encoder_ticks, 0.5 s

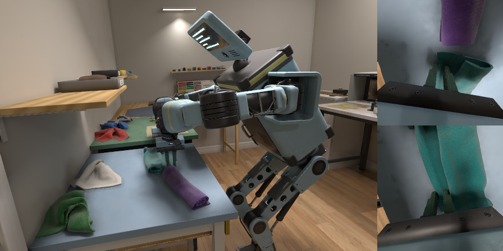R joints 107 29 -80 101 -100 82 -20, 506 -63 776, 1 22 -98, 100 0 1, 15. L joints 126 31 -104 105 90 -71 -17, 494 94 776, 1 -11 -99, 100 0 1, 16. Torso joints 312. Base. Camera 566 949 1162, -17 -95 -25, -98 19 -5
3261,2379,1138,3200,908,2983,1820,15,3478,2397,867,3238,3076,1239,1857,16,312,0,0,2048

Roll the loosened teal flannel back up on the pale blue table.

3261,2375,1138,3185,911,2982,1809,6,3475,2395,868,3228,3077,1240,1849,6,311,0,0,2048
